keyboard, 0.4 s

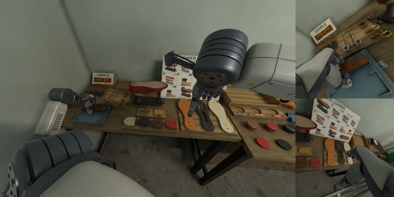R 176 270 277, 0 100 0, 61 0 79, 96, tips 15 -12 123, 21 106 124, 4 106 125, -13 107 122, -28 104 102. L -342 505 475, 11 99 -1, -9 0 -100, 20, tips 17 -22 107, 17 -69 108, 6 -45 63, -10 -42 56, -22 -42 51. Base. Head 38 42. Camera 532, 0 66 75, 100 0 0

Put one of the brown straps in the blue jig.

L> f7 x15 thumb -1 4 1 index 0 -4 2
